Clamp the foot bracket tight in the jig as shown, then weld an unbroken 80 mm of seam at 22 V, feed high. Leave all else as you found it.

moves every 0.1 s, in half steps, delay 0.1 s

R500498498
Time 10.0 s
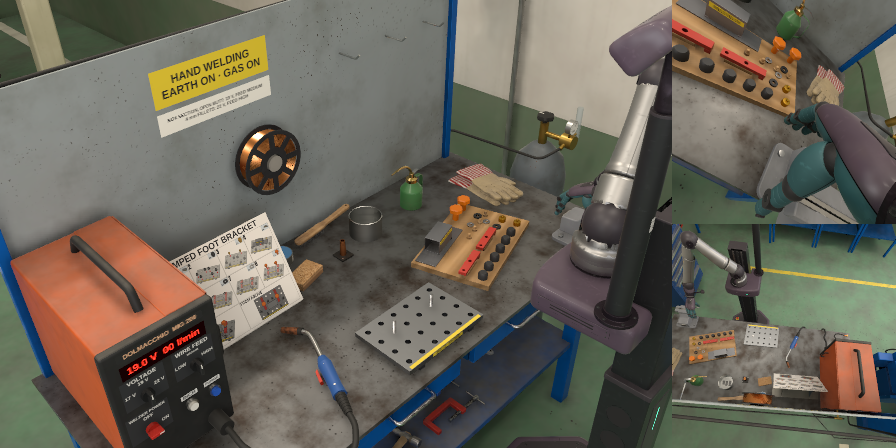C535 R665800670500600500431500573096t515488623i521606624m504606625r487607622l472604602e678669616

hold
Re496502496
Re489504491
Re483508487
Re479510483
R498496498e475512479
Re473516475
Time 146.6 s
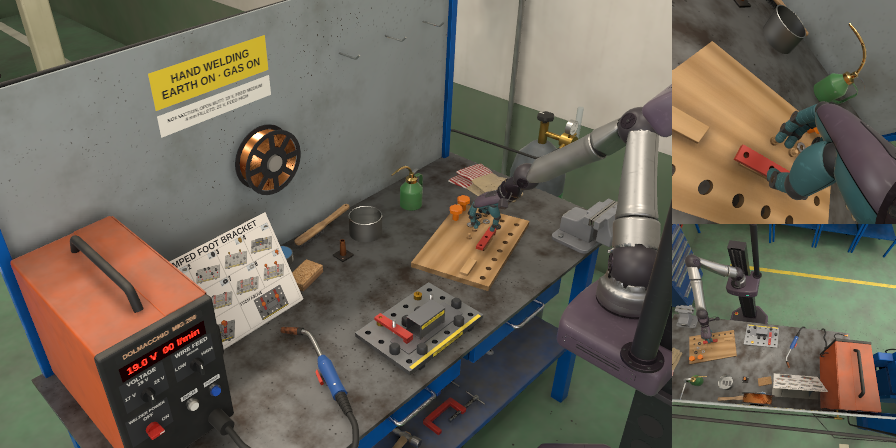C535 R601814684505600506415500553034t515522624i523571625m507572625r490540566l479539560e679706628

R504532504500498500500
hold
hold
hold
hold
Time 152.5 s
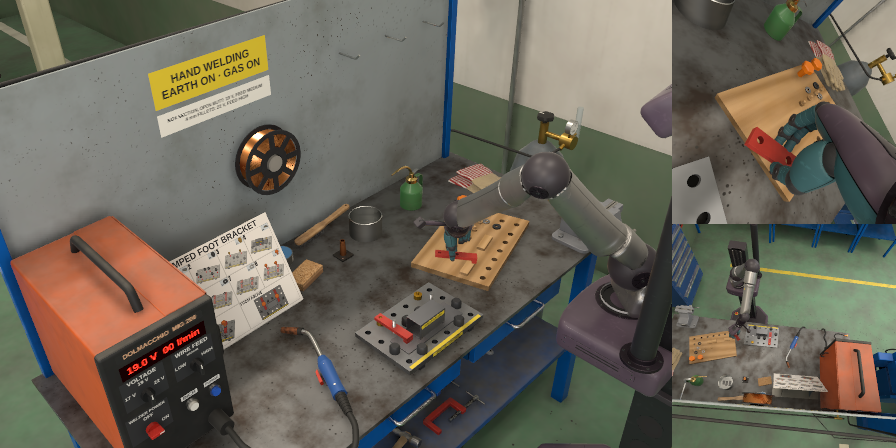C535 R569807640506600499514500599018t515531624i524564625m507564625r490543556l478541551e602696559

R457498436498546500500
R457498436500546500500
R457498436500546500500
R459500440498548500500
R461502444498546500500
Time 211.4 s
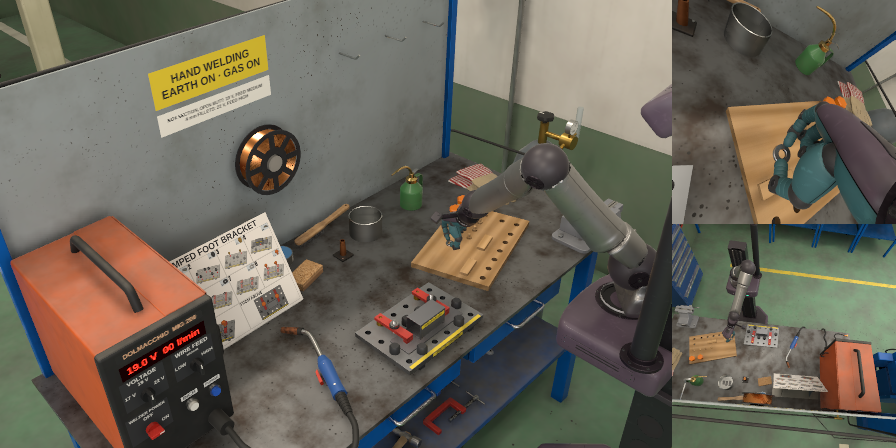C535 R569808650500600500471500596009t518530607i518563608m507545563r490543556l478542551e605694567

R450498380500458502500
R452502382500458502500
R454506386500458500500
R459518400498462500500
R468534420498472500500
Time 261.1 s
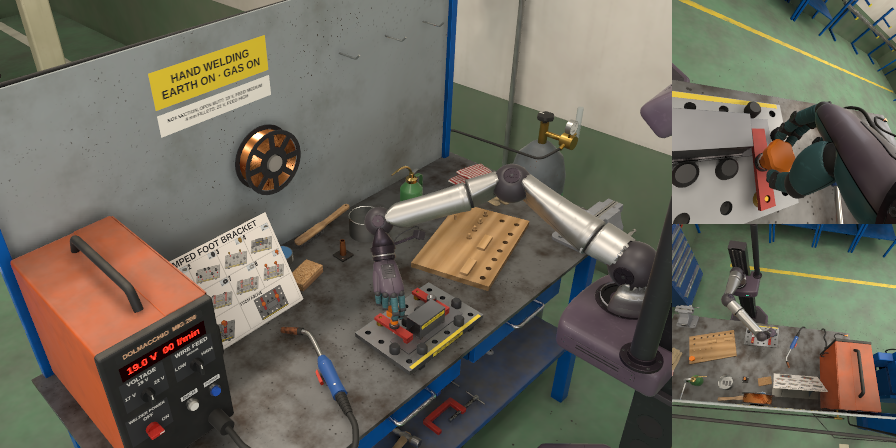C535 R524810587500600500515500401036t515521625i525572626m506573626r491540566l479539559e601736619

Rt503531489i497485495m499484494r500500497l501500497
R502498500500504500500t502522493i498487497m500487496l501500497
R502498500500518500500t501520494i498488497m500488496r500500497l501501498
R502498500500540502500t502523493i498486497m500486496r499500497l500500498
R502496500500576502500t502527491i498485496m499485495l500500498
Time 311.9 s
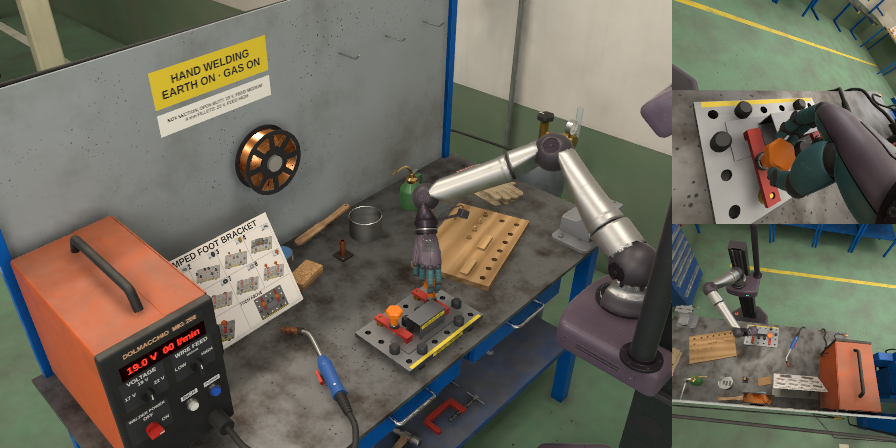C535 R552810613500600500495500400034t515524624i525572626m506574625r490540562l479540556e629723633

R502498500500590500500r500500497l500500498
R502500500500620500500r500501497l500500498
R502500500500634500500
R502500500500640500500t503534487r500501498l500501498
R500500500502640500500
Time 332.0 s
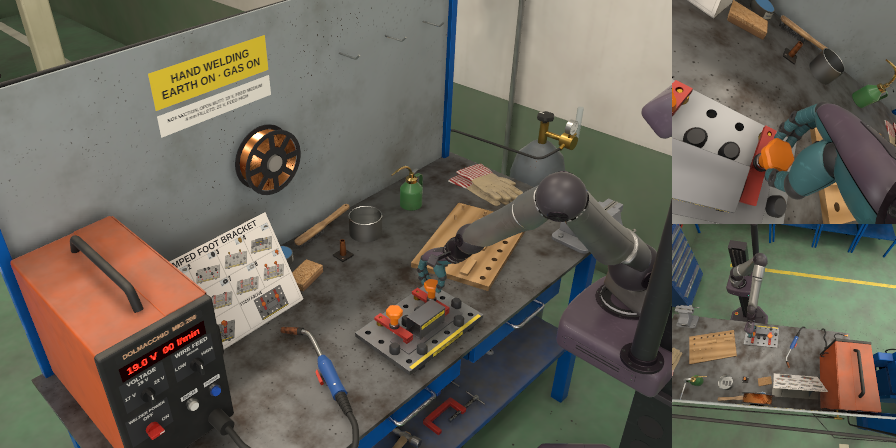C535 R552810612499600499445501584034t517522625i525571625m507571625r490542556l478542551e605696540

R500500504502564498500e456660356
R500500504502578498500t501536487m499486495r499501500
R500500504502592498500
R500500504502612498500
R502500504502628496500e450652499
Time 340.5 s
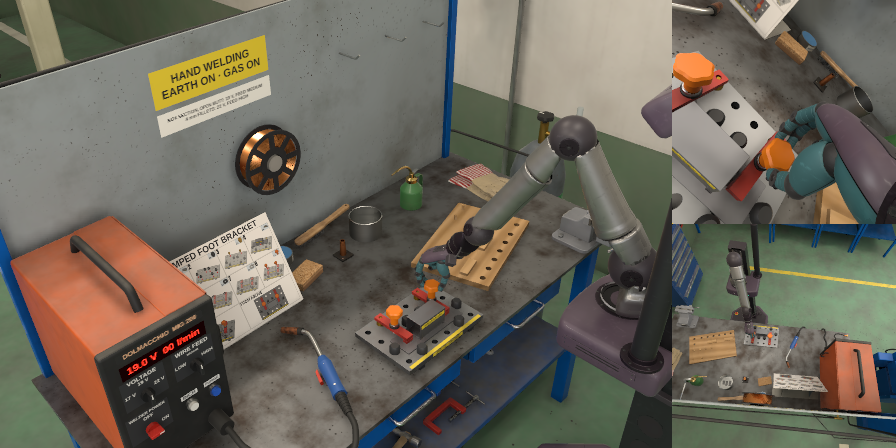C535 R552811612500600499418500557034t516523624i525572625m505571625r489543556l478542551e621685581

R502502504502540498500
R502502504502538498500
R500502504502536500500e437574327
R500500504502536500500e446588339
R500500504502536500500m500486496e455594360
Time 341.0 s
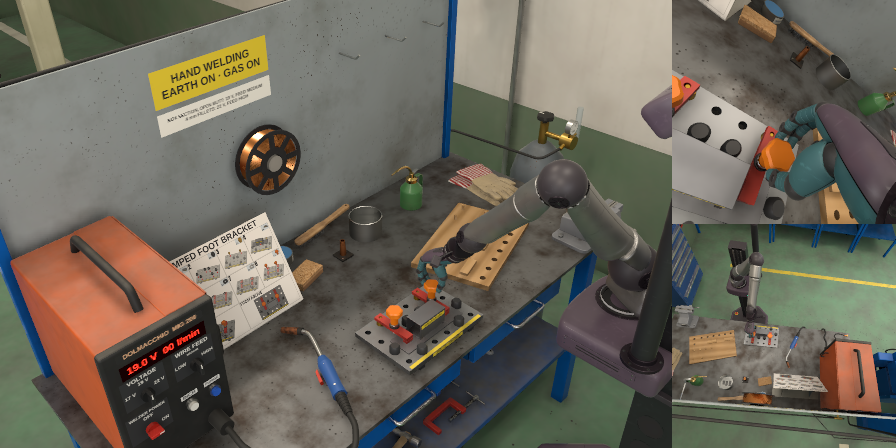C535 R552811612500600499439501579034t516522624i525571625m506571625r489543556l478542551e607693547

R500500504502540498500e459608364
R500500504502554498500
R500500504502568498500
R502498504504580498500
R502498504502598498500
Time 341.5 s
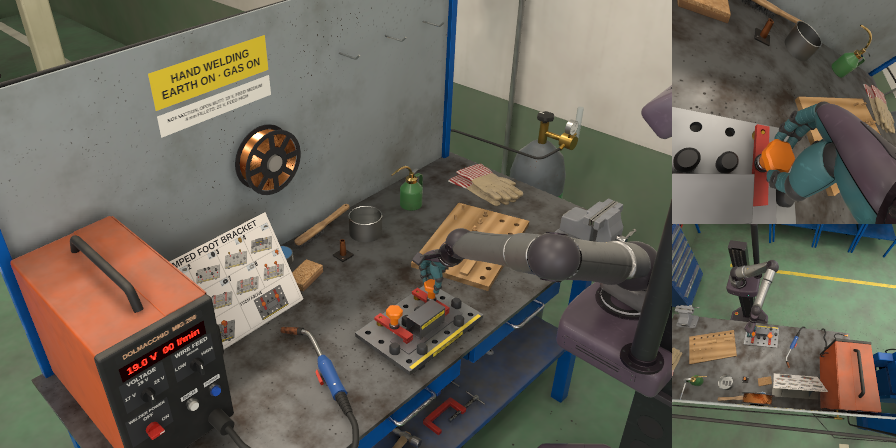C535 R552811612499600499474501596034t515522624i525570625m506570625r489543556l478542551e599717518

R502500504502618498500
R502500504500632496500e447636521
R504500504500638496500
R504500504500628494500
R504498504500612494500e445534593
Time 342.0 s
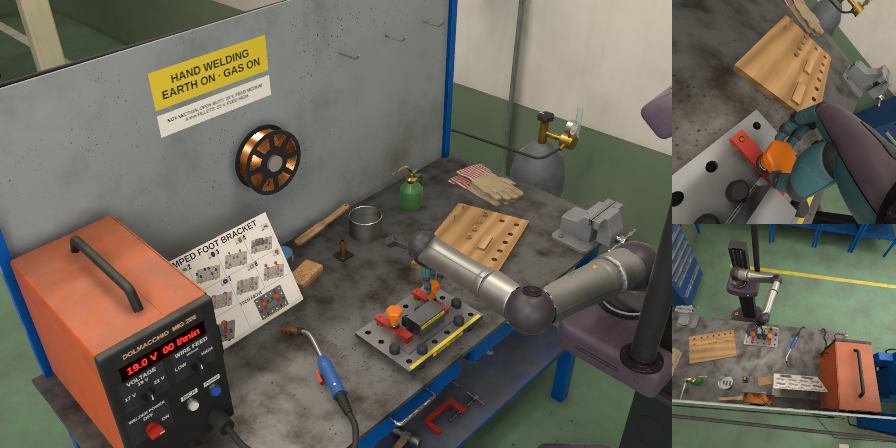C535 R551811612498600500566502575034t511522624i524570625m506571625r489543556l478542551e587750517

R504498504500576496500t508536487i497485496m500485495
R506498502500542496500
R506498502
R506498502498504498500
Rt509536487
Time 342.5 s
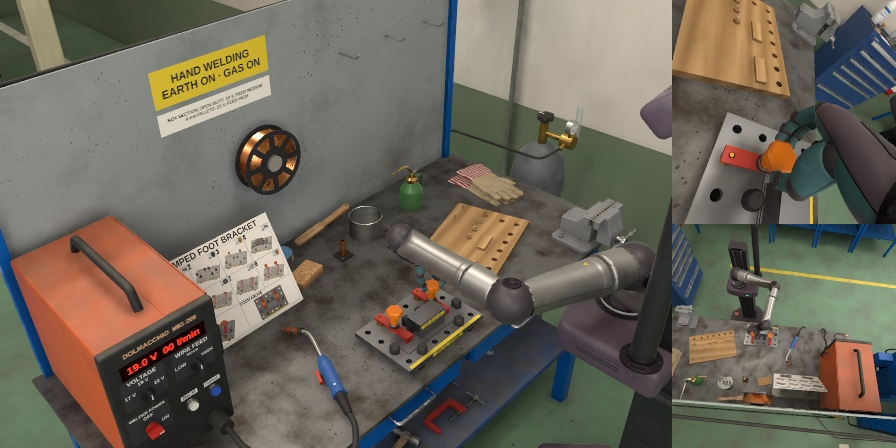C535 R551811612499600501588500548034t511522624i524570625m505571625r489543556l478542551e582752526

hold
Rt506522494i498491498m501490497
Rt500504500i500498500m500498500
Rt499498500i500502500m500502500
Rt499497500i500504500m500504500
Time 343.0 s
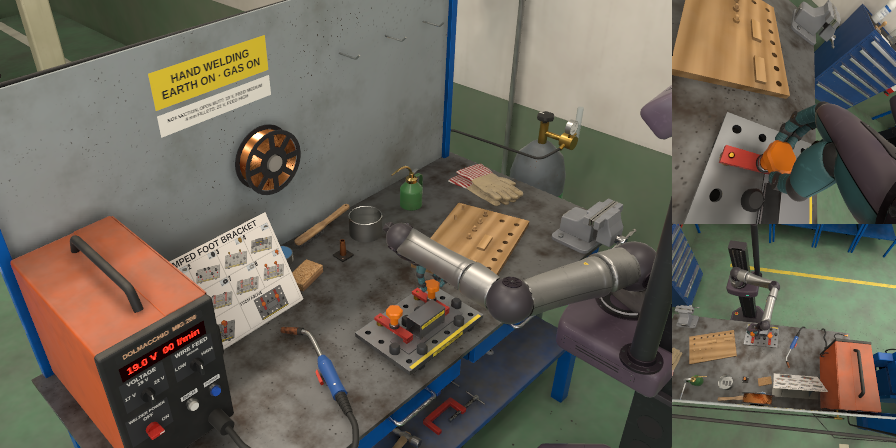C535 R552811612499600500588501548037t511520624i524571625m505572626r489543556l478542551e582752526

Rt501494500i500507500m500507500r500499501l500499501
Rt503496500i500504500m500504500r501497503l500500503
Rt504498500i500502500m501501500r500498506l500499504
Rt503501500l501498506
R502500498500494500500r500500503
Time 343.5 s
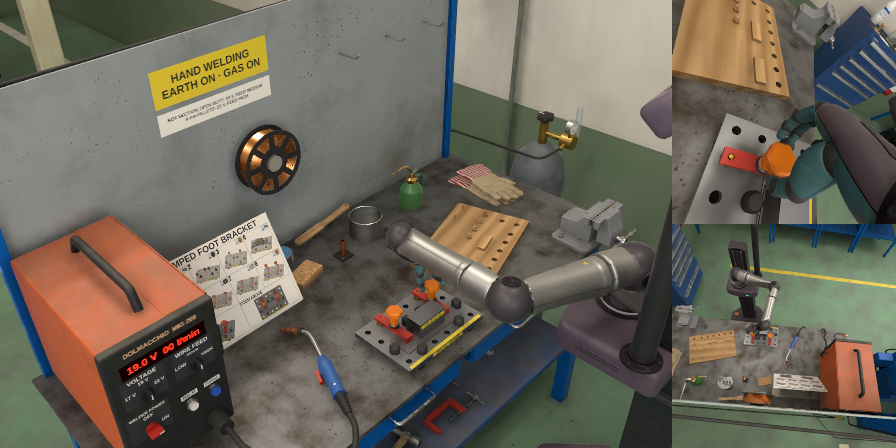C535 R552811613500600500588500548048t514514624i524576625m506577626r490540561l478541555e582752526

R502500500500478500500t501502500r500500502l501500502
R502500500500452500500r500500502l501500502
R502498500500416500500r500500502e540490426
R502498498500386502500r500500502
R504498498502368502500r500500502
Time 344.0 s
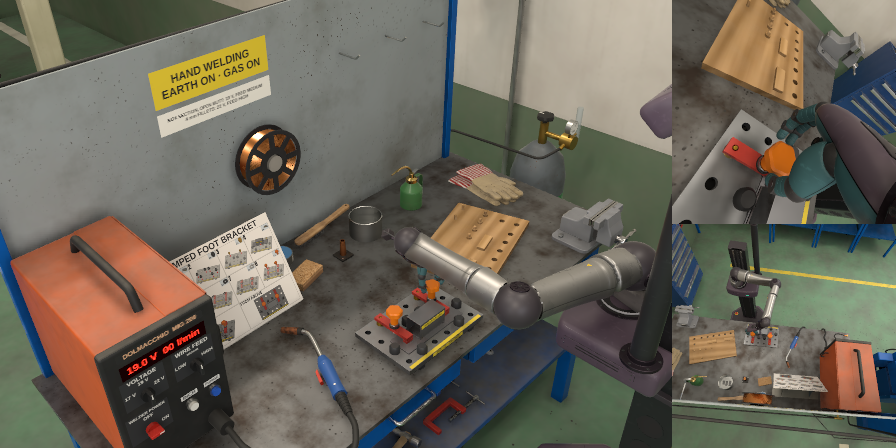C535 R551811613500600499567501574046t515516624i524577625m506577626r490540564l479539559e585751520

R504498500502368500500e559412441
R506496500504378500500
R504498502504388502500
R504498500502406502500e535342560
R504498500502430502500
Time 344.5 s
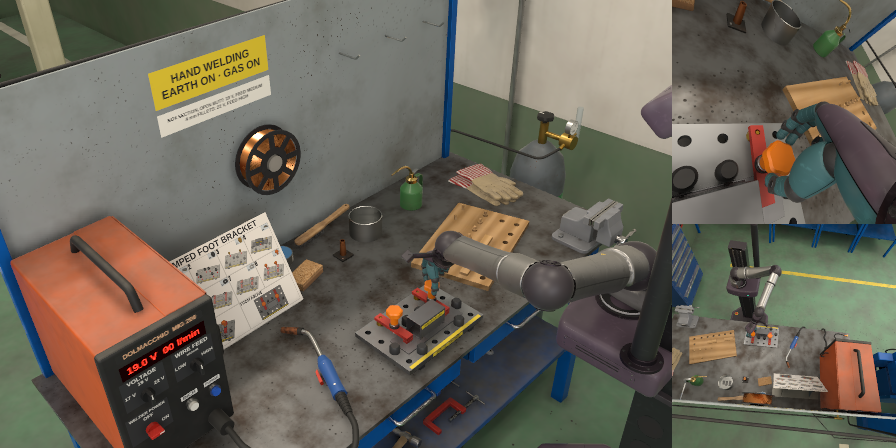C535 R552811612500600499481501598046t515516624i524577625m506577626r490540566l479539560e596730512

R504498500502448502500
R504498500502458502500
R504498500500460500500
R504498500500460500500
R502498500500460500500
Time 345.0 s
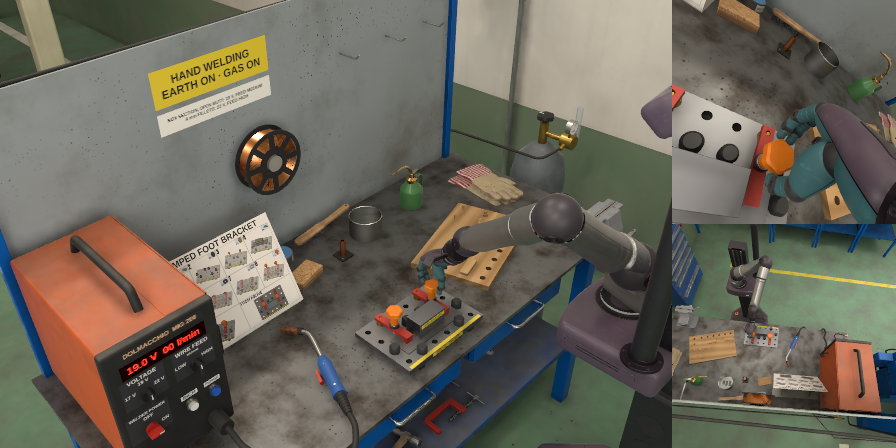C535 R552811612500600499446501584046t515516624i524577625m506577626r490540566l479539560e602703531

R504498500500462500500
R502494500500464502500e563436671
R500492500500466502500e562456657
R500492500500468502500
R500494498500468502500
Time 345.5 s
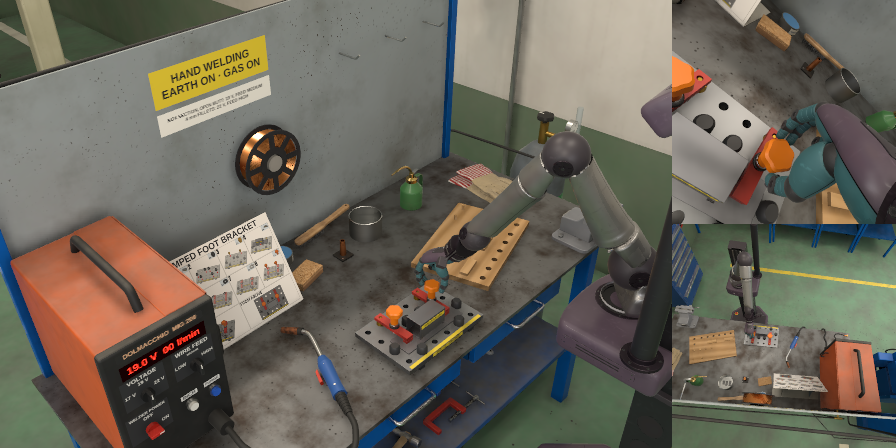C535 R552811613501600500425500566046t515516624i524577625m506577626r490540566l479539560e614687566

R500496498500468502500
R502496498498468502500
R502498500498468500500
R502498500498466500500
R502498500500454500500
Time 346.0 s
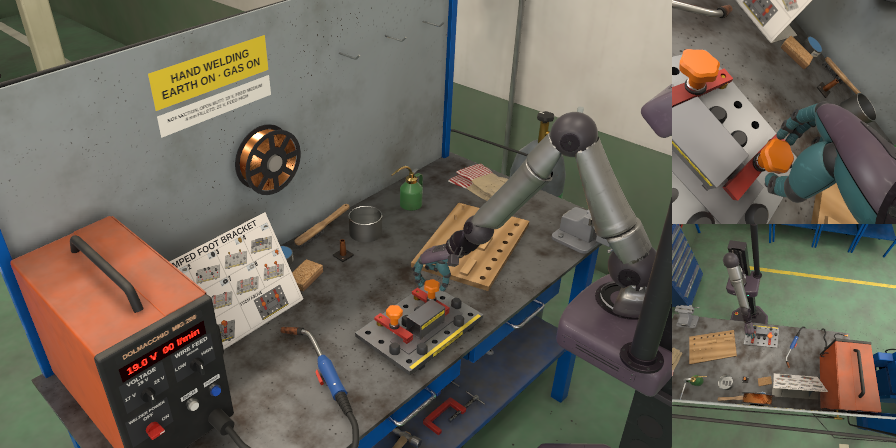C535 R552811613500600500411500546046t515516624i524577625m506577626r490540566l479539560e623685585

R502498500500440502500
R504498500498430502500
R502498500498418502500
R502496500498398502500
R502496502498378502500e548582620
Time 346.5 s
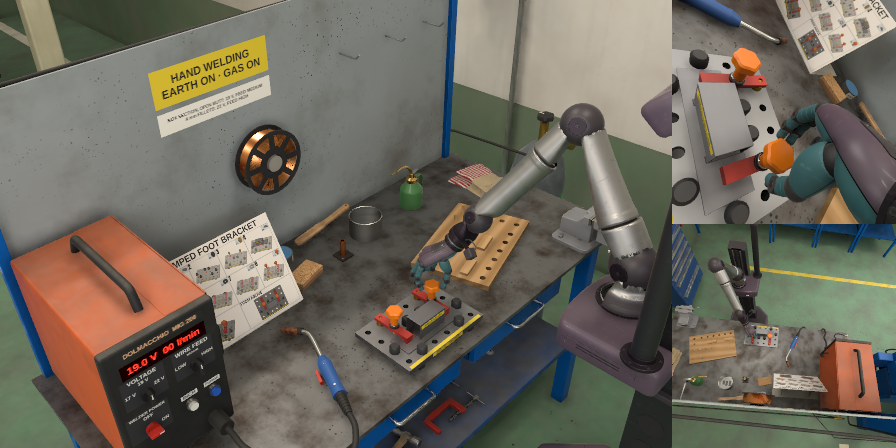C535 R552811612501600500400501498046t515516624i524577625m506577626r490540566l479539560e634691607

R504496504498366502500
R504498502498362502500
R504500500498360500500
R504502500500366500500
R502502500500378498500
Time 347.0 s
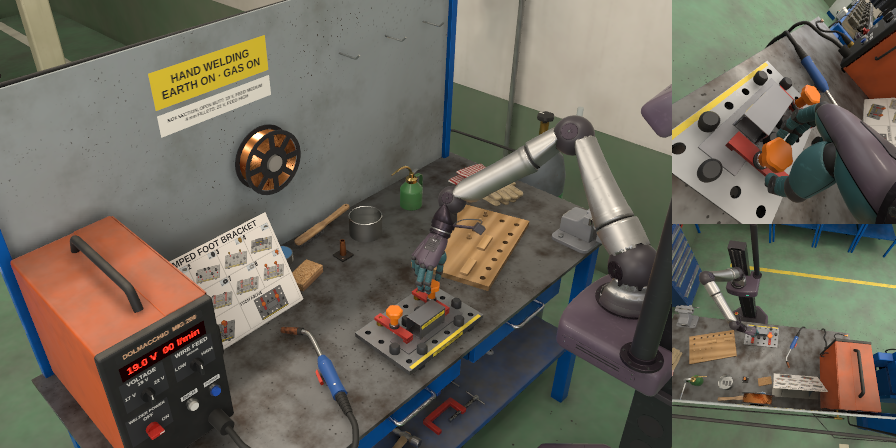C535 R552810613499600501447500415046t515516624i524577625m506577626r490540566l479539560e638709628

R502502498500404498500
R502500496498442498500
hold
R504500498500492498500
Rt500509500i500491500m500490499
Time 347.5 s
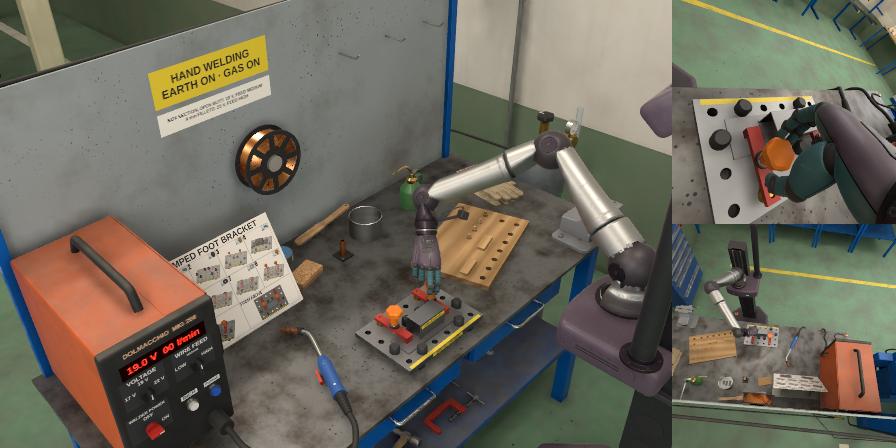C535 R552811613499600500497500400046t515516624i524577625m506577626r490540566l479539560e628720630

Rt500512500i500488500m500487499
Rt500511500i500498500m500500499
Rt501508498i499497499m500496498r500500499l500500499
Rt502521494i498490497m499489496r500500497l500500497
Rt503531488i498481495m499481493
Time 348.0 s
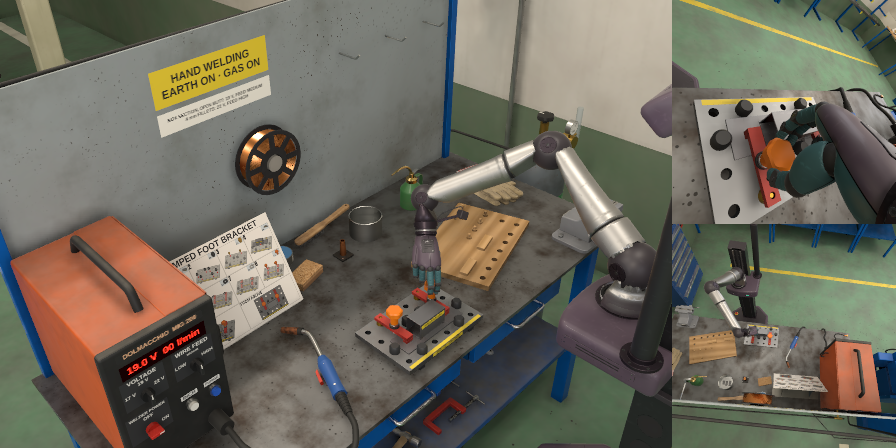C535 R552811613500600500498500400036t515523624i524574626m507574625r490540565l479540559e627720630

R502498500500506500500r500500497l501500497
R502498500500520500500t503532488i498480495m499480493r500500497
R502498500500546500500l501501498
R502498500500582500500r500500497l500500498
R502498500500610502500
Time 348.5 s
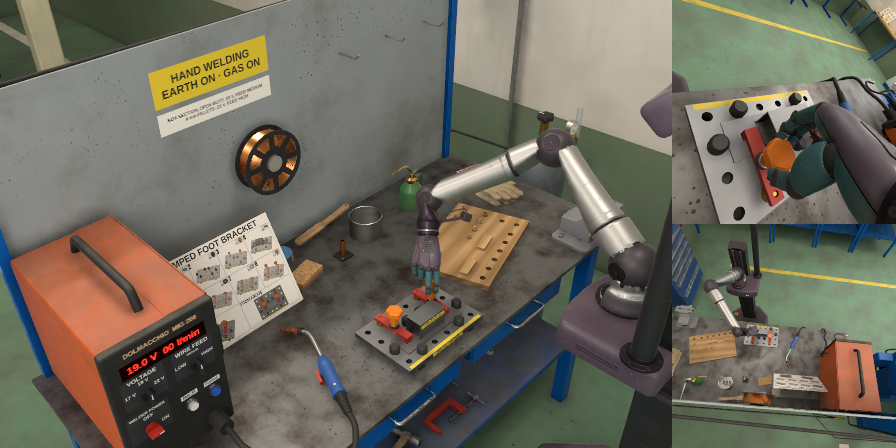C535 R552811612501600500481500402034t515524624i524572625m505572625r490540561l479540555e629718630

R502498500500628502500t503533488r500501497l500500498
R502498502500632502500
R502498502500634500500
R502500502500630500500t503534487i497482495m500482494r500501499l500501498
R500500502502624500500
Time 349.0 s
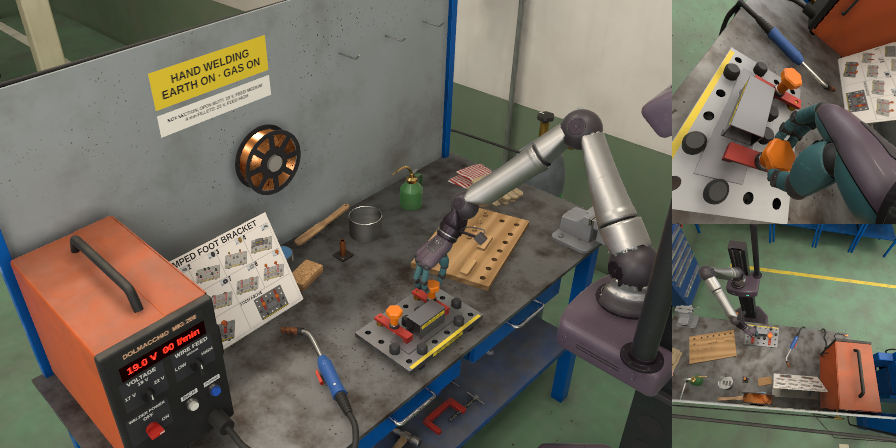C535 R552811612501600499410501457034t514523624i525571625m505571625r490541558l479540553e641702623

R500500502502616502500
R500500504502604502500t507534488r500501499l500501500
R502500506502592502500e423454358
R502500506502584500500t511535488i497484496r499501499e422470356
R502498508502578500500e429484362
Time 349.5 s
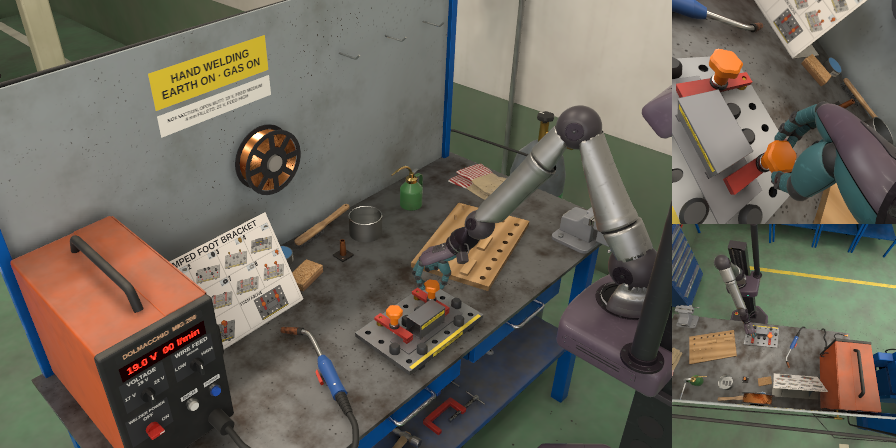C535 R552811611500600499406500534033t509523624i525570625m506572625r490542556l478542551e629687598

R502498508502572500500e435494367
R502498508504568500500t514535487e448502395
R502498504502556500500e467506438
R502500500502536498500t516536487i496483495m500486495
hold
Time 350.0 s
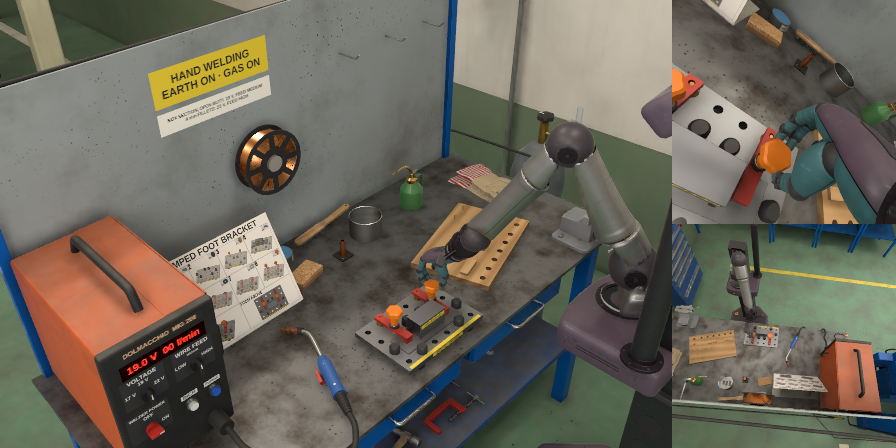C535 R552811613499600500434500575031t508523624i524570625m505567624r489542556l478542551e618685574

R498500498
Rt516535487m500490496
hold
R494498494500500500500
R494498494500512500500
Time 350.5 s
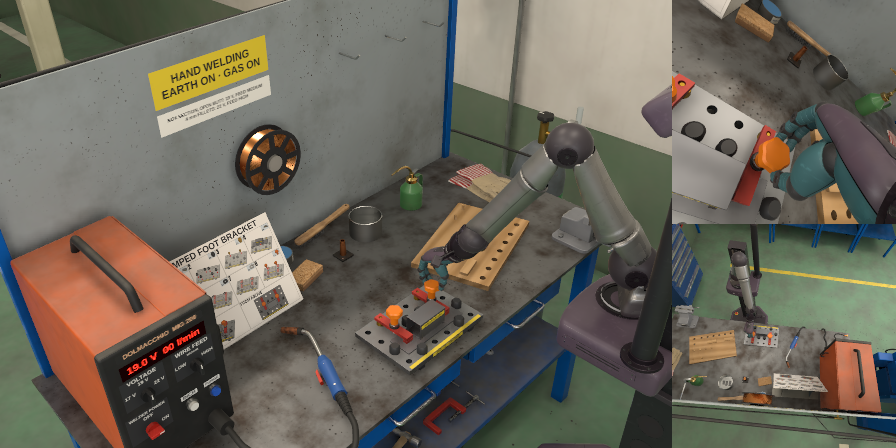C535 R553811613500600500437500578030t510523624i523571625m506566624r489542556l478542551e617686573

R494498494500526500500t516534487m499492496
R494498494500526502500
Rt517534487m500493498
Rt517534487i497481494m500495499
R488498493498500500500
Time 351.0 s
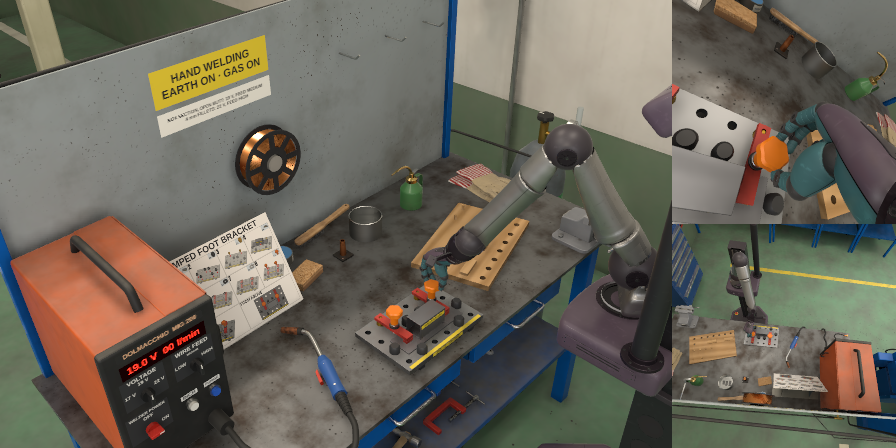C535 R554811614500600501448499586028t511524623i523570625m506563623r489542556l478542551e616686573

hold
hold
Rt517533488i499482495m500497500
hold
R488498493500504502500t518532488i499483495
R488498493500520502500t518530489m500499499
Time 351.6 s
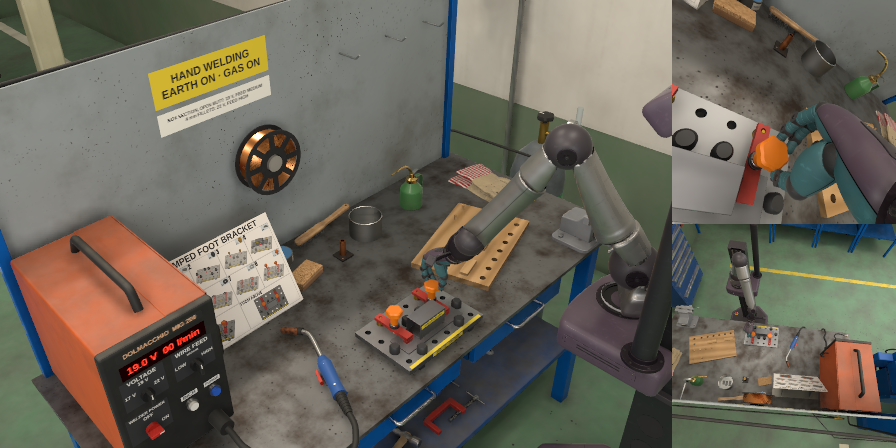C535 R554811614501600500449500586027t511524624i523570625m505563624r489542556l478542551e616686573

R486498493498526502500t518528490i498484495
R485498491498520502500t517527491m500501500
Rt517526491
Ri498486496m501496498
hold
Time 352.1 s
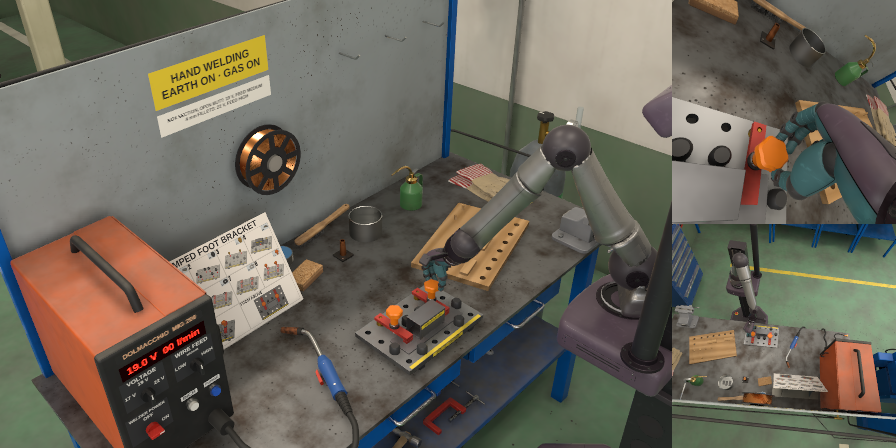C535 R554811613500600500460500592027t510525623i523570625m505563624r489542556l478542551e615687573

hold
Rt511515496i499492498m500498499
Rt501501500i500499500m499500500
Rt500498500i500502500m499503500
R486498493t501496500i500504500m500505500
Rt504491500i500510500m501511501r500499502l500499501
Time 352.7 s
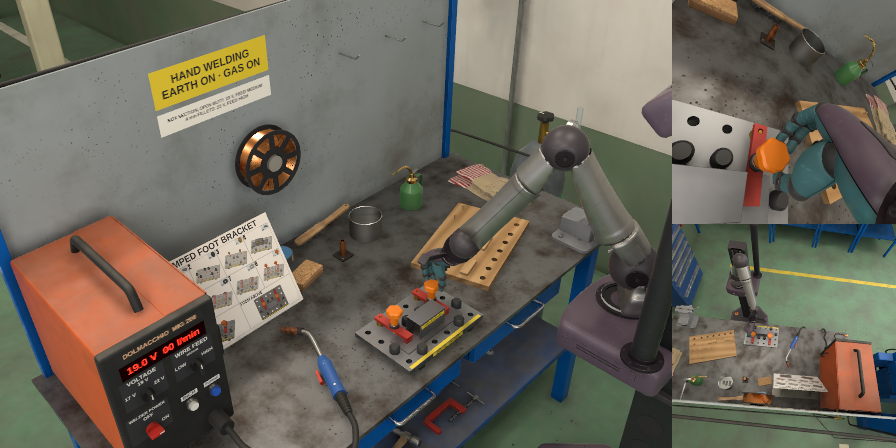C535 R553811613500600500461500592032t507522623i522572625m505565623r489542556l478542551e615687573

Rt507492500i501509500m501513501r500500504l501498503
Rt508493501i501503500m501512502r500499503l501498506
Rt504499501m500505501r500499506l500500504
R504492500t502507501i501490500m500496501r500498507l501499505
R504476500t500507500i500495500m500495500
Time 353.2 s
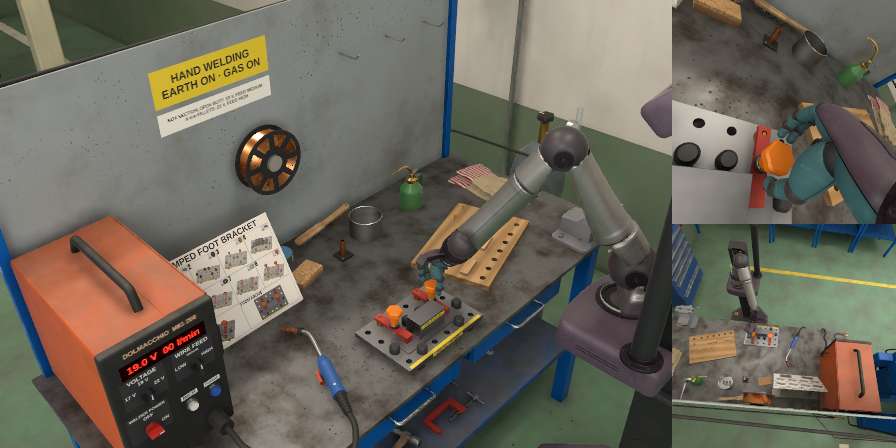C535 R552811613500600500460500592051t515513624i523578625m506579625r490541562l478540557e615687573

R514458507502498502500t500506500i500495500m500495500
R531446520508496504500t499500500i500497500m500495500
R550440533514492507500t500506499m500497499r500501499
R564434545520490509500t501518496i499491498m500492497r500500497l500501498
R573430550523490511500t500503500i500499500m500499500r501500500l500501500
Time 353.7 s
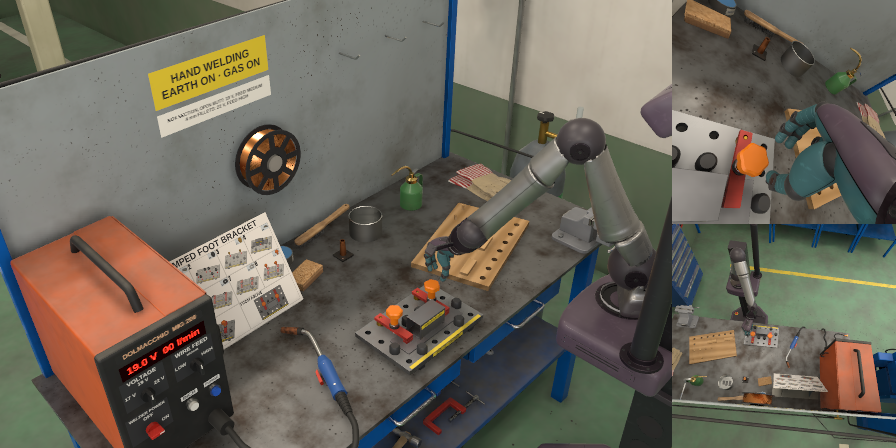C535 R557801617497600506458494590034t515522624i524570625m506571625r490540566l479539559e623682572

R577428552523490513500t500508498i500495499m500494499r500500499l500500499
R575432550521490511500t499493502i501504501m500502502r500500501l500500501
R569440547519490511500
R558450539516492509500i500504501r500500501
R546460532512494507500
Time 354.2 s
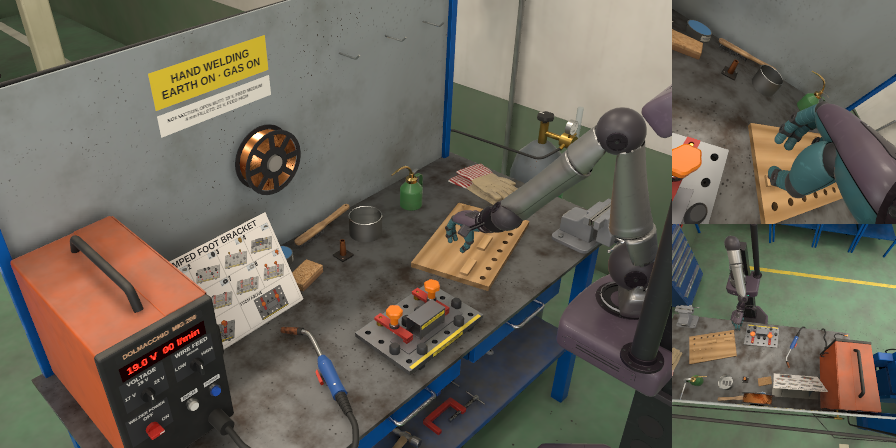C535 R572787628488597521452476585030t515524624i524569625m506569625r490540566l478539559e640675567

R531472520508496504500
R519484511
hold
hold
hold
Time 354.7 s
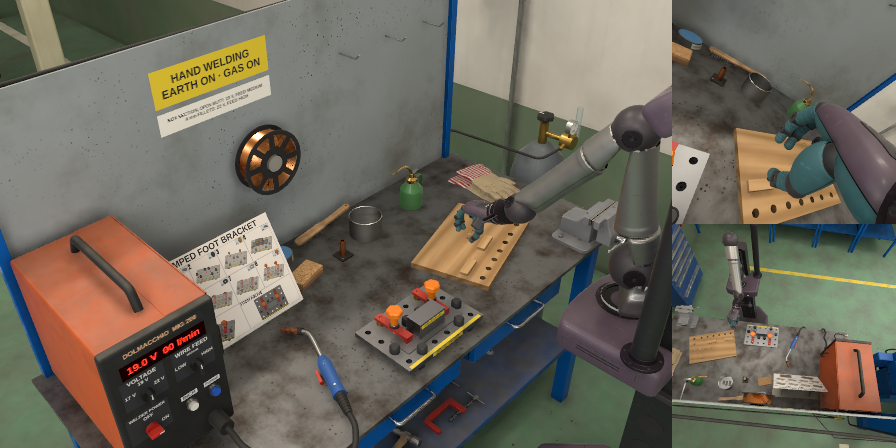C535 R577782632485596525451471582032t515523625i524570625m506570625r490540566l478540559e648673566

hold
B500503500
B499510500
B498518500
B497525500
B496532500
B495538500
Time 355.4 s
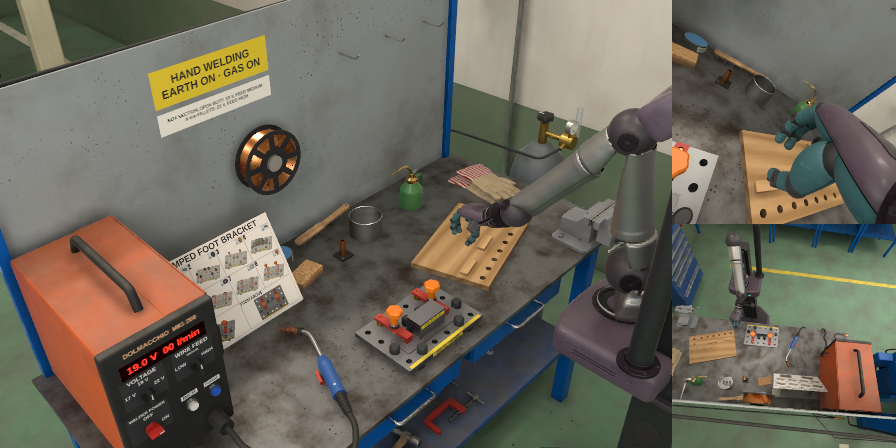C535 R572782627485596525451471582032t515523625i524570625m506570625r490540566l478540559e644673561

B495544500
B494550500
B494556499
B493560499
B492564500
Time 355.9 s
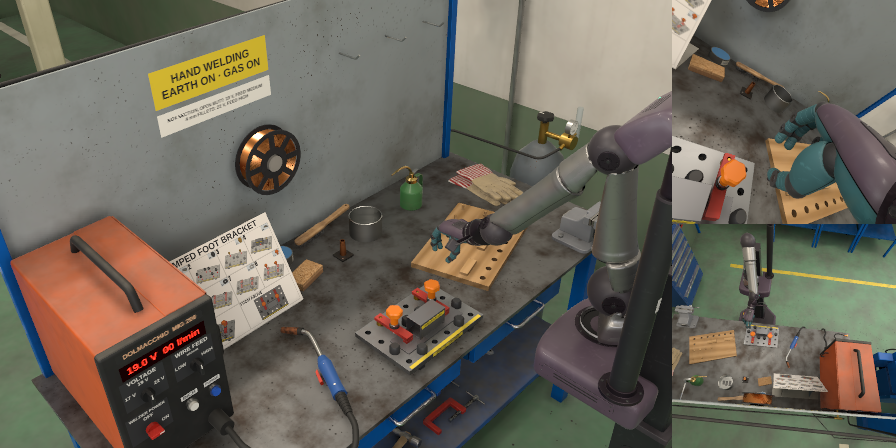C535 R556782608485596525451471582032t515523625i524570625m506570625r490540566l478540559e627673542

B492567500
B492569500
B492570500
B492571499
B492571499
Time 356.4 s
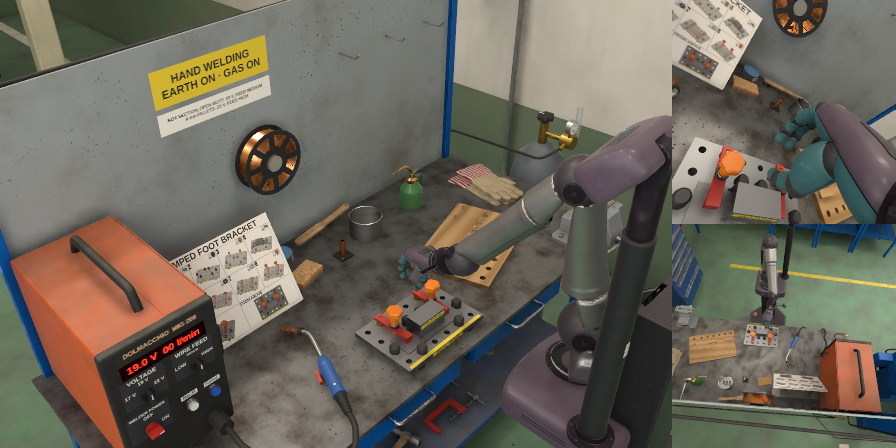C535 R532782580485596525451471582032t515523625i524570625m506570625r490540566l478540559e603673514

B492571500
B492569500
B492566500
B492563500
R504498502 B493559500
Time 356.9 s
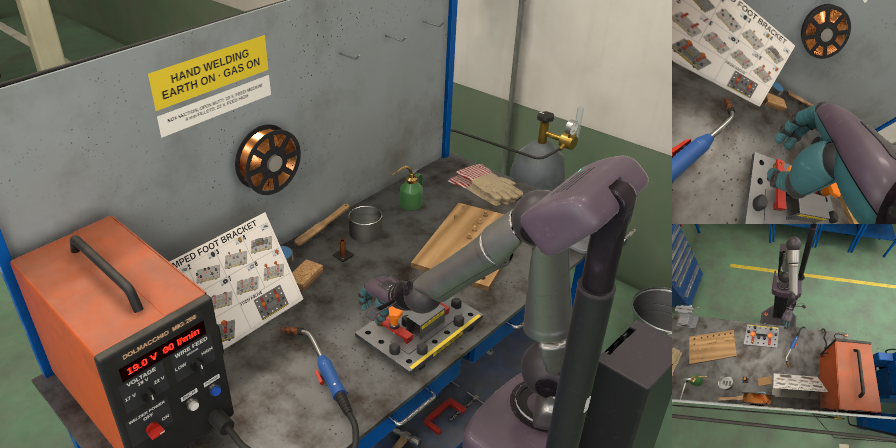C535 R506782551485596525451471582032t515523625i524570625m506570625r490540566l478540559e578673486

B494554499
B495549499
B495543500
B495537500
B496530500
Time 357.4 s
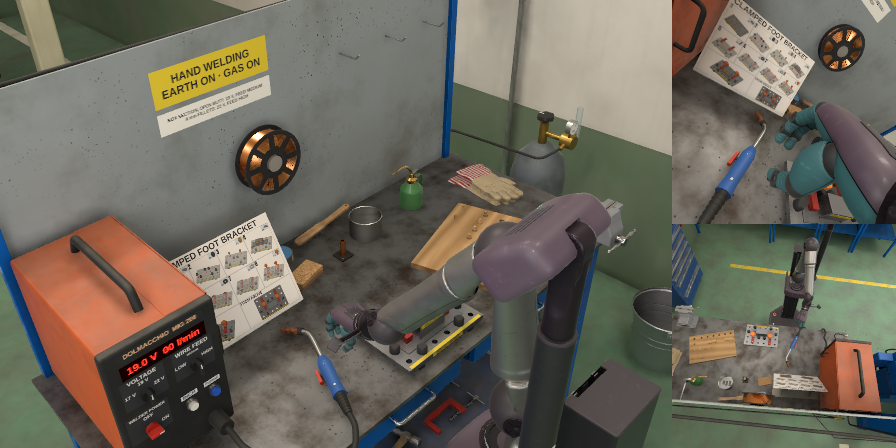C535 R488782530485596525451471582032t515523625i524570625m506570625r490540566l478540559e559673464

B497523500
B498516500
B499508500
hold
hold
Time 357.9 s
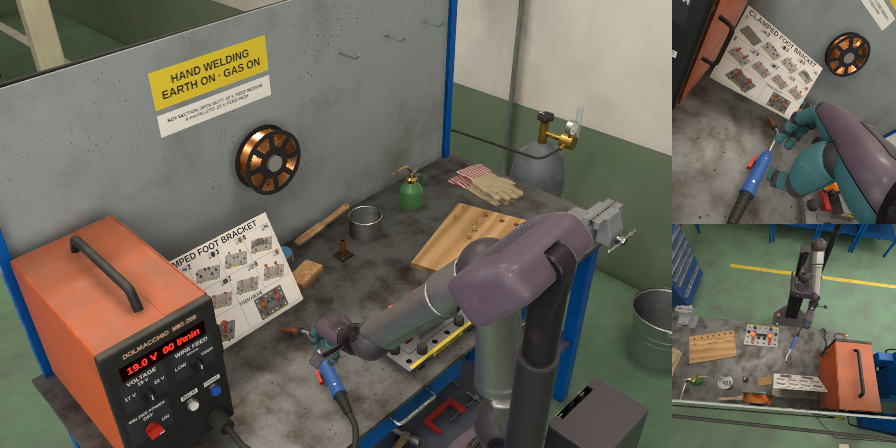C535 R480782521485596525451471582032t515523625i524570625m506570625r490540566l478540559e552673455

R496498494504496502500
R483498485510490503500
R473496475518484505500
R464494470524478509500
R456492464529474511500
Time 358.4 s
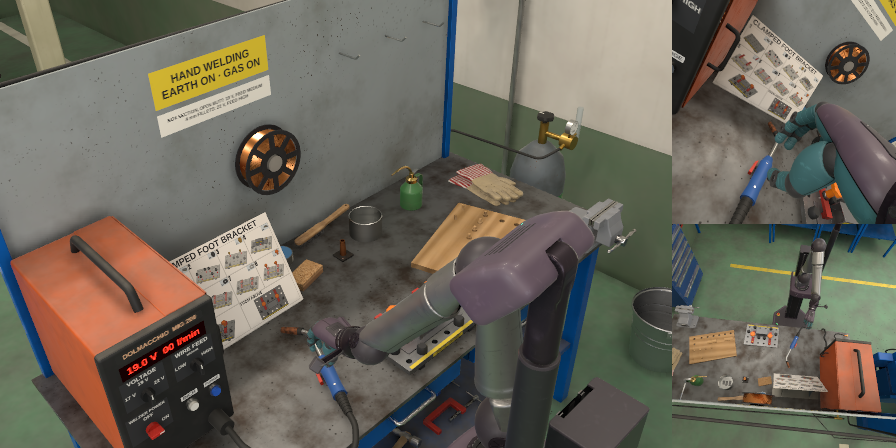C535 R478782520483594529448466578032t515523625i524570625m506570625r490540566l478540559e551674456

R452492460531472512500
R450494459531470512500
R450494457531468512500
R450492457533468512500
R452492456533470512500
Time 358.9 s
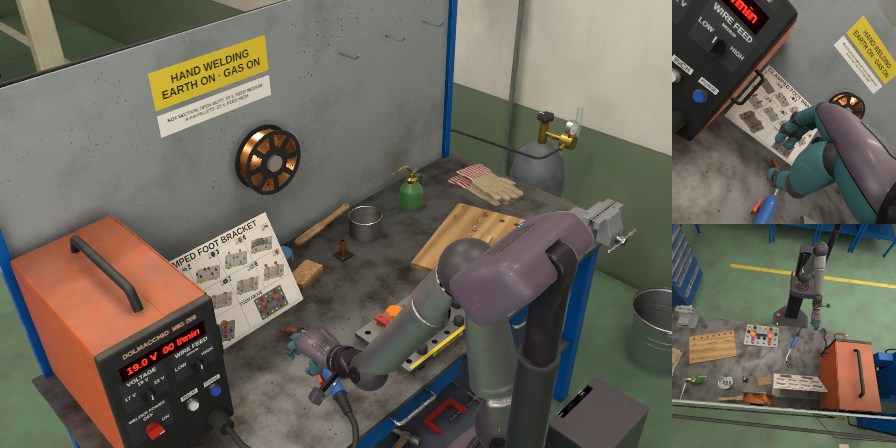C535 R467780512468584544437446556032t515523625i524570625m506570625r490540566l478540559e543675458

R454494456533470510500
R456494456532472508500
R460494458536476500500
R464494460538480494500
R466494462541484488500
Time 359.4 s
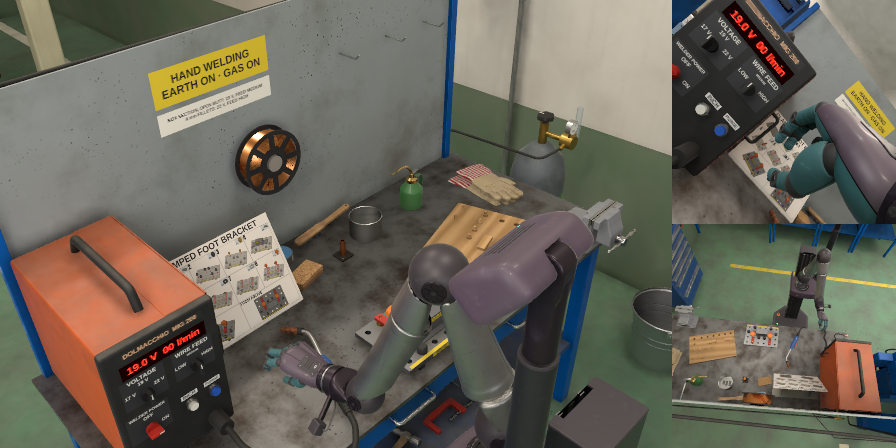C535 R455778503453569555431432527032t515523625i524570625m506570625r490540566l478540559e532679460

R468494464541484488500
R470494464541486488500
R470496462541484486500
R470496460541486486500
R470496460541484486500
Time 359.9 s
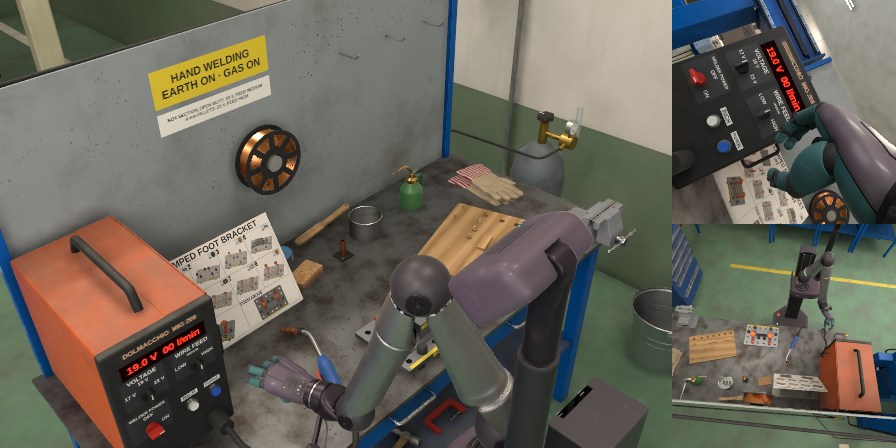C535 R448777496452554568423436497032t515523625i524570625m506570625r490540566l478540559e525682456

R472496459541486486500
R472494461541484486500
R472496461541486486500
R472496461541484486500
R472496461541486486500
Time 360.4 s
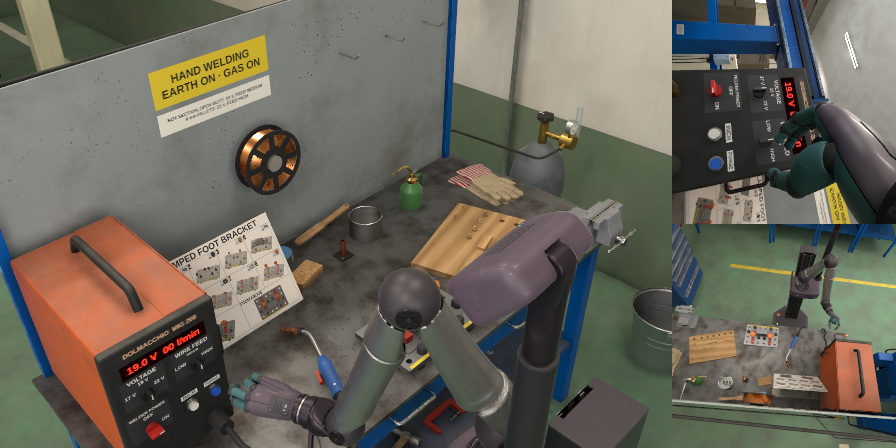C535 R440775487449537577419450470032t515523625i524570625m506570625r490540566l478540559e520685452

R472494461541484486500
R472494461539484488500
R472496461539484488500
R472496461541486486500
R474496463541486486500
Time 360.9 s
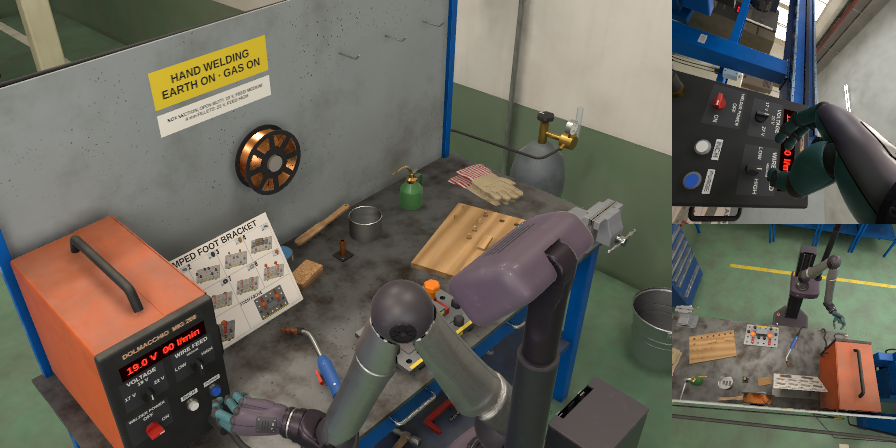C535 R433774479442518580419471448032t515523625i524570625m506570625r490540566l478540559e517687447

R476494467537486486500
R478496469533486488500
R483496477528490491500
R487498481520492493500
R493498488512496497500
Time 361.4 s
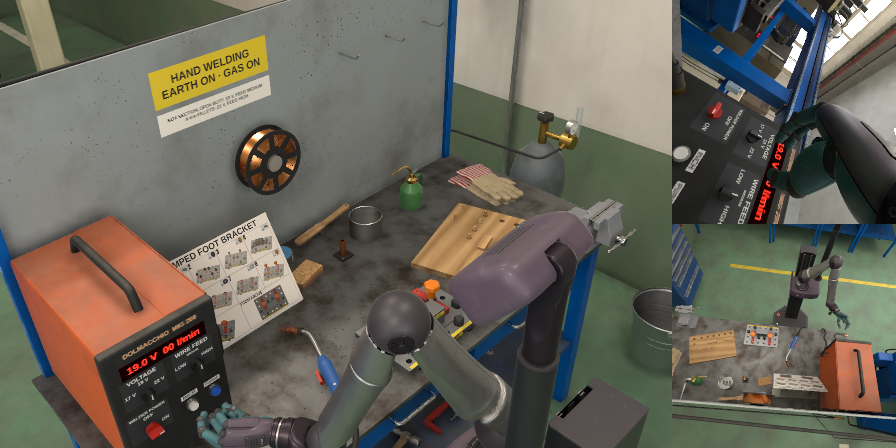C535 R427773472436503577423495436032t515523625i524570625m506570625r490540566l478540559e516688443

hold
hold
hold
R484500507
R463502514
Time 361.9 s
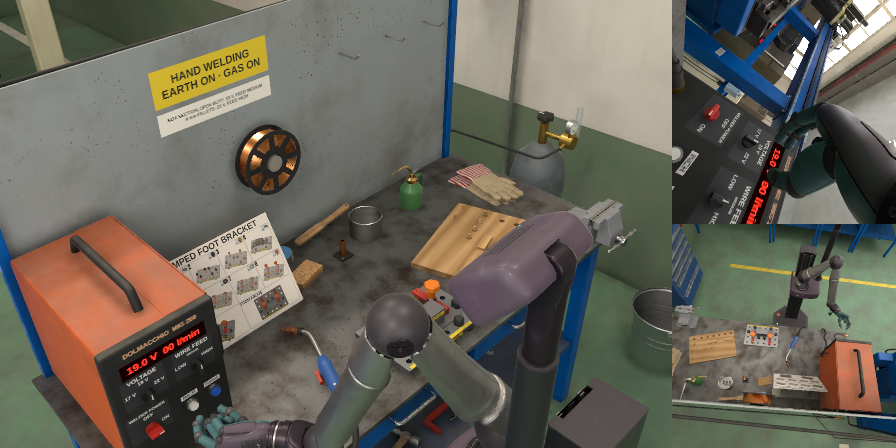C535 R426773470435500576424500435032t515523625i524570625m506570625r490540566l478540559e515689442

R433506522500498500500
R413510529
R401512531
R401512531500496500500
R415508530
